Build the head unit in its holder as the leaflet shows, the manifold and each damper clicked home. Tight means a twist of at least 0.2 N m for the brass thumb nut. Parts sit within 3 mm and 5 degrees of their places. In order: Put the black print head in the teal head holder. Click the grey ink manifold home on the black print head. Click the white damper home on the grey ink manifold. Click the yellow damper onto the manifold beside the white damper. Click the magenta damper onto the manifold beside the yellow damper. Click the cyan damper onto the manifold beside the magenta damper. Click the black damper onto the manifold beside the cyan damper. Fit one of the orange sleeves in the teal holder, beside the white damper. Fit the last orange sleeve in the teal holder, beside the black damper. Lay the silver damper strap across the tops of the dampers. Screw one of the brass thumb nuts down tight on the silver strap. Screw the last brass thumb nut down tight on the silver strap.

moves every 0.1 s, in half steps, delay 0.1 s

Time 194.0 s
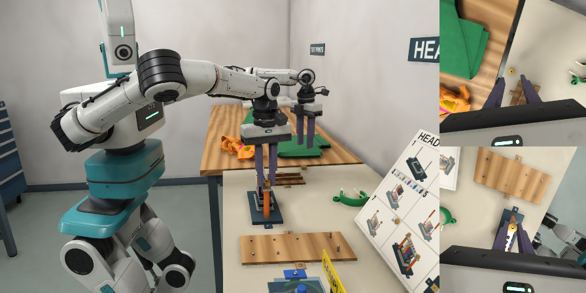C517 R529592446500600500400500494023e472509400 L581595538500600500543500410044e509527557

R500502500500584500500
R500502500500560500500
R500500500500532500500
R500500500500506500500
R500498500502478499500
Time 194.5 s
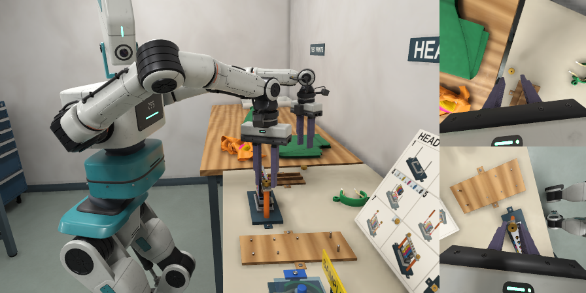C517 R529592446500600500413500549034e471506402 L581595538500600500543500410044e509527557

R500500500500452500500
R502500499500424500500
R502500499500402500500
R499500498500394500500
R500500500500392500500e503514492
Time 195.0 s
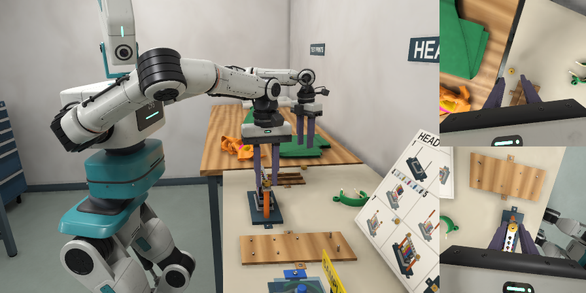C517 R529592446500600500403500476034e472510399 L581595538500600500543500410044e509527557

R500500500500392500500
R500500500500392500500
R500500500500392500500
R500500500500392500500
R500500500500392500500
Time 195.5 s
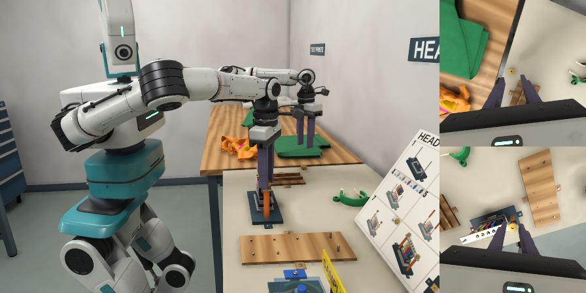C517 R529592446500600500472500404034e473515397 L581595538500600500543500410044e509527557

R500500500502392499500
R500500500502392499500e502512495
R500500500500392500500
R501500502500392500500
R500502500500392500500
